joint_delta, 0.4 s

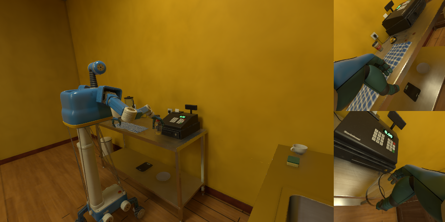R joints -17 70 -1 127 31 -71 67, 423 -427 164, -1 0 -100, 86 -50 -1, 70, tips 15 4 126, 20 90 126, 4 87 126. L joints -27 41 -9 130 34 -44 -2, 370 242 79, 15 -7 -99, -89 41 -17, 40, tips 15 -19 125, 21 -74 125, 4 -74 126. Torso joints 827. Base. Camera -617 -1482 656, 73 65 -22, 65 -75 -6

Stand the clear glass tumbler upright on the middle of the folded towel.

R499501502500502501500484t499520500i500486500m501489499 L500499500501499499500501t500501500i500499500m500500500 B500597500
